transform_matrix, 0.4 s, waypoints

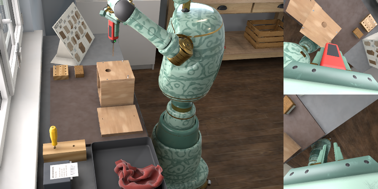R 425 -341 287, 2 2 -100, 0 -100 -2, 20. L 417 18 388, 1 0 -100, 76 -65 0, 42. Base. Camera 33 1634 1215, 10 -80 -59, -98 -17 6
right matrix: 1.000 -0.001 0.023 0.425 -0.001 -1.000 0.016 -0.341 0.023 -0.016 -1.000 0.287; gripper: 0.020
left matrix: 0.647 0.762 0.007 0.417 0.762 -0.647 0.002 0.018 0.006 0.004 -1.000 0.388; gripper: 0.042
base: 0.000 0.000 0.000

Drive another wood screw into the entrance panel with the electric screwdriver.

right matrix: 1.000 -0.001 0.024 0.425 -0.001 -1.000 0.016 -0.341 0.024 -0.016 -1.000 0.286
left matrix: 0.648 0.762 0.001 0.371 0.762 -0.648 0.001 0.000 0.001 0.000 -1.000 0.386; gripper: 0.032
